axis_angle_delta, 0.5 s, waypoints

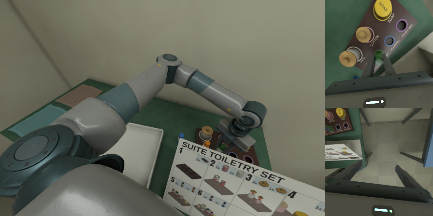R 341 -497 373, 0 0 -100, 0 -100 0, 128. L 478 -55 67, 0 0 -100, -43 -90 0, 29. Base. Head 34 46. Camera 121 43 603, 57 40 -72, 57 -82 0

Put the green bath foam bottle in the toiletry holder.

right rotation: -0.74 -0.67 -0.08 0.1
left position: -0.1 0.0 -0.3; rotation: 0.99 0.13 0.08 0.2; gripper: 2.5
base: 0.0 0.0 0.0
head: -0.2 0.0
